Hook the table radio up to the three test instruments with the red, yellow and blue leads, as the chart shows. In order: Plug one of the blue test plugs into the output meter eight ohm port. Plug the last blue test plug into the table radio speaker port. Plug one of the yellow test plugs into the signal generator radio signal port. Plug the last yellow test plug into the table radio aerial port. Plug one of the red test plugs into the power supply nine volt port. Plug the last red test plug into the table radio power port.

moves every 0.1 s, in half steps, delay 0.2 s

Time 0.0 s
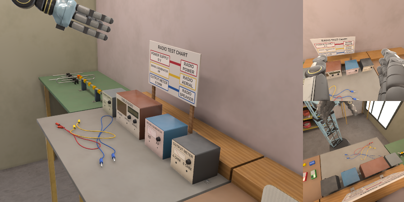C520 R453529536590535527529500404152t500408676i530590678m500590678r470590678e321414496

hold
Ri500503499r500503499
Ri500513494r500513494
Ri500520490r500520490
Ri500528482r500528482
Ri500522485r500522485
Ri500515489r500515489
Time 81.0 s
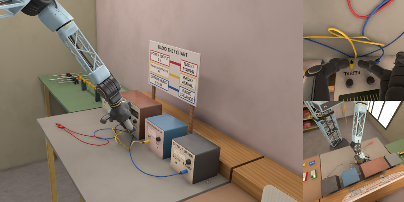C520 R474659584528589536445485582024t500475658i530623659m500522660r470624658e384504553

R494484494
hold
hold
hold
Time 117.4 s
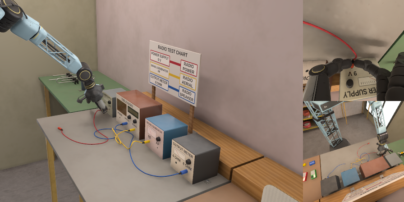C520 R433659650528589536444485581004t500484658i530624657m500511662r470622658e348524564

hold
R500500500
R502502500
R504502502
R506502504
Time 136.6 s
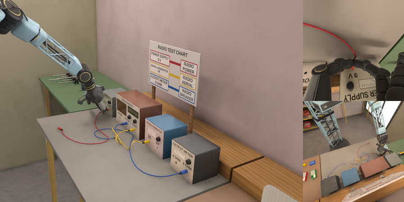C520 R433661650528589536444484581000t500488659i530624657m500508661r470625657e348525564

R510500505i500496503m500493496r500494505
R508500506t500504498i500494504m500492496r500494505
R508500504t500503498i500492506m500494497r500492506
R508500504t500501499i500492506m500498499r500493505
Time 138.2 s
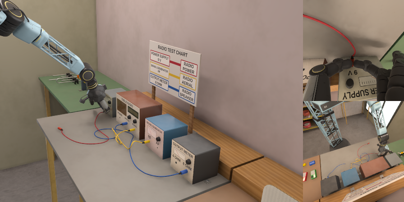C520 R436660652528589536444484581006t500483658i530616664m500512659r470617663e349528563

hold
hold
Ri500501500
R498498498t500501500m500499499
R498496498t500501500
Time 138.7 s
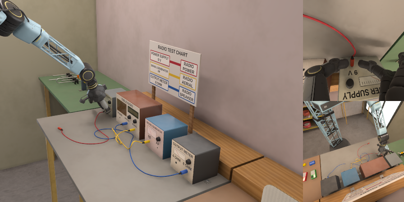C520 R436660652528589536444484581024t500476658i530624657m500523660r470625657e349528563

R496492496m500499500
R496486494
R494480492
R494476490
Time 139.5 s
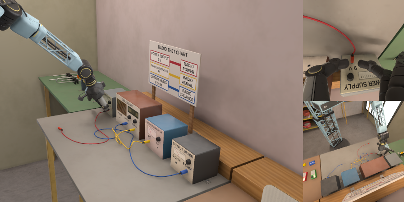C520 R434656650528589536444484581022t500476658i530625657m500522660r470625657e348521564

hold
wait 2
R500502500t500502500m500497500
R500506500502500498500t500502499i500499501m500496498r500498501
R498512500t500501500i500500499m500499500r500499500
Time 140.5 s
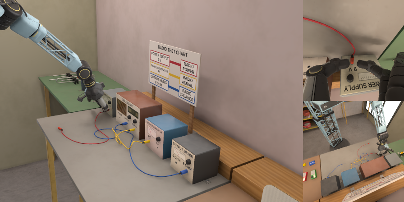C520 R433658649530588537444485581018t500478658i530621660m500519660r470623657e348522564

R496522500504500496500t500500501i500504496
R498516498502500496500i500505496m500502501
R500508498i500503497
R498504500i500505496
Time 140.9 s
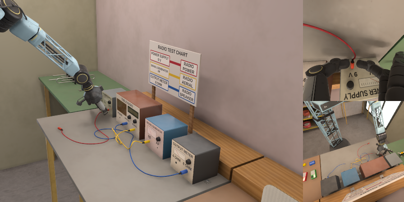C520 R433662650533586539444484581017t500478658i530620661m500518659r470625657e348524564

Ri500502498
hold
hold
hold
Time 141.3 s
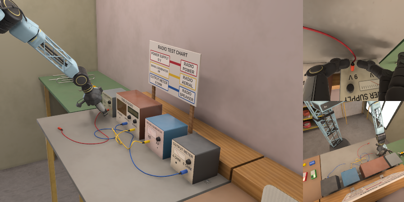C520 R433663650533586539444485582017t500478658i530625657m500519660r470624657e347525564

Rt500504500m500497500
Rt500505500m500495500
Rt500505500
Rt500504500m500495500
Rt500504500m500495500
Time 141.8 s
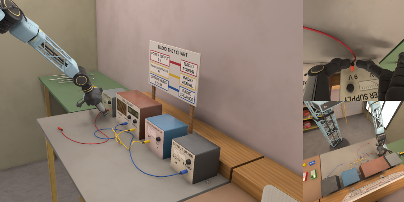C520 R433663650533586539444485582011t500482658i530625657m500516660r470624657e347525564

Rm500495500
Rt500504500m500495500
Rt500504500m500495500
Rt500499499m500494499
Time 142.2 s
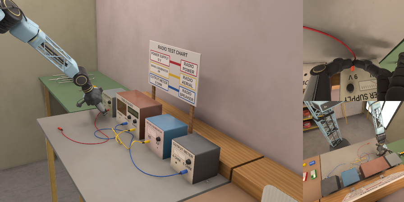C520 R433663650533586539444485582002t500485659i530625657m500511660r470624657e347525564

Rt500499499m500494499
Rt500503498i500499501m500495497
Rt500509495i500494505m500490493r500496503
Rt500514492i500493506m500483488r500493506
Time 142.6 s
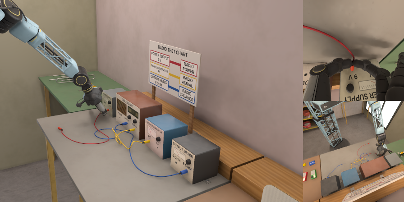C520 R432663650533586539444485582000t500484659i530625657m500508661r470624657e347525564

Rt500516490i500493506m500479484r500493506
Rt500516490i500492506r500492506
Ri500492506r500492506
Ri500492506r500492506
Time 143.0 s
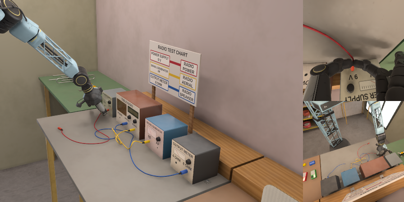C520 R433663649533586539444485582000t500486659i530617663m500508660r470617663e347525564

R500498502t500516490i500492505m500478484r500492505
R500496502i500492505r500492505
R500492502i500493504r500493504
R502490502i500492504r500492504
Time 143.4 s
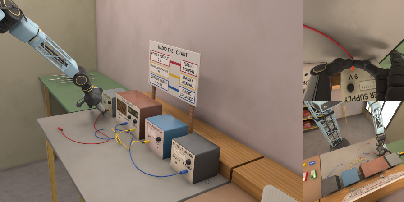C520 R432663649533586539444485582000t500486659i530608670m500508661r470608670e347525564

R502490504
R502492504t500516490i500494503r500494503
R502492504i500494502r500494503
hold
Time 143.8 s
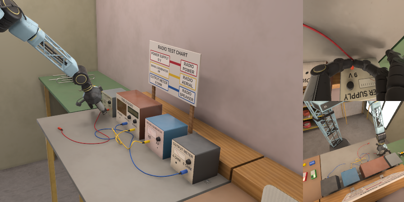C520 R432661649533586539444484582000t500486659i530600674m500508660r470600674e347524564

hold
hold
hold
hold
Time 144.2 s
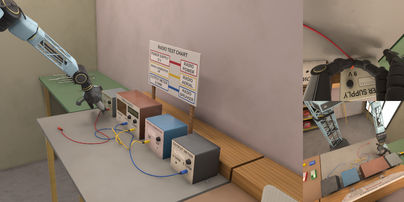C520 R432660650533586539444485582000t500486659i530594676m500508661r470595676e347523564

hold
R504498504
R506498506
R508498508
R510498507
R512500507
R512500507
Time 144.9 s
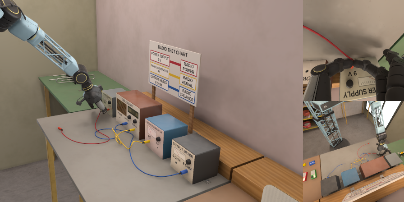C520 R433660650533586539444485582000t500487659i530594676m500508661r470595676e346524564

R514498507
R514500509
hold
hold
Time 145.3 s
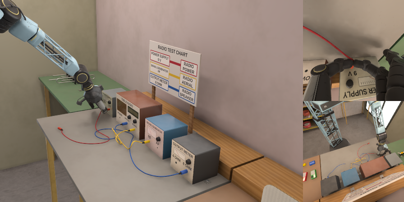C520 R433660650533586539444485582000t500487659i530594676m500508661r470595676e347525564

Rt500513493m500481488r500499500
R504502502
Rt500511495i500502500m500484491r500501500
Rt500508496i500504499m500488493r500503499
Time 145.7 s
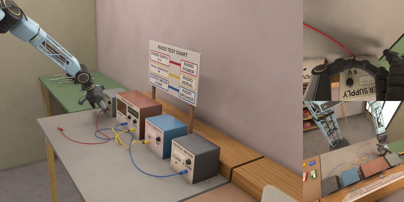C520 R435660651533586539443485581000t500489657i530594676m500506658r470596676e348525564

R504502502502502500500t500507497i500506498m500490495r500505498
R502502502t500503498i500510495m500496497r500506497
Rt500494500i500516490m500507500r500517490
R500502500t500488502i500519488m500515501r500523484
R498500498t500488502i500518488r500521485
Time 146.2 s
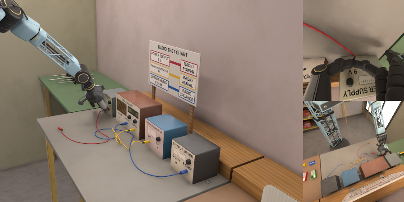C520 R435660651533585540443484581000t500488657i530603673m500506659r470600674e349524564

R496494494t500492501i500513490m500511502r500515488
R496486494r500507494
R494480492t500498499
R494478490
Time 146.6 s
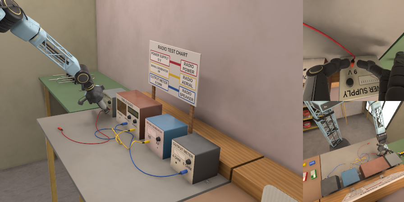C520 R434660651533585540444484581019t500478659i530622660m500520660r470622659e348523564

R494480492
R496488494
R498494498
hold
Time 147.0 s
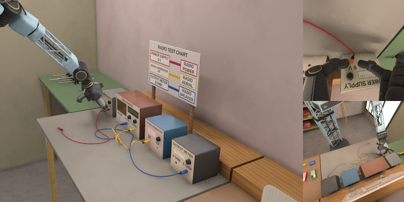C520 R433655649533585540444484581022t500476658i530625657m500522660r470625656e347517563

hold
hold
hold
R496500494500496500500
R491498488498490500500e534466494
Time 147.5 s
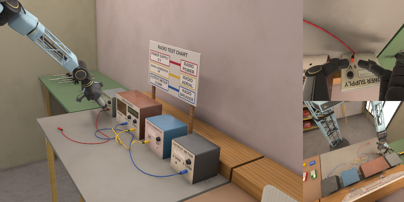C520 R433655649533585540444484581022t500476658i530625657m500522660r470625656e347517563

R491498482498486500500
R489496483500482502500
R485496483500482502500
R485494483500480502500e555460483
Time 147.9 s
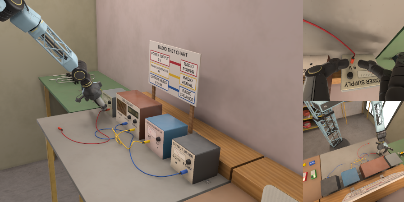C520 R432654647531586541439485578022t500476658i530625657m500522660r470625656e353512562

R481496477498478502500e518476493
R479496475498476502500e494482498
R481496475498474500500e482486501
R478496469498470500500
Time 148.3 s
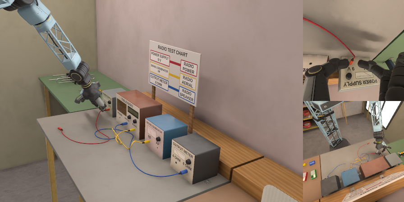C520 R428654644525586545429484569022t500476658i530625657m500522660r470625656e363503559

R468494458498456502500
R457494444498442502500
R451496436498434502500
R449498438498432502500
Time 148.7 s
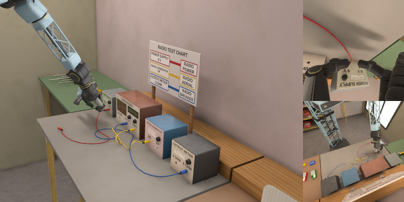C520 R422652636511586549413485546022t500476658i530625657m500522660r470625656e359499559

R449498438498432502500e508490496
R449500438496432502500
R447504437496432502500
R447508439496432500500
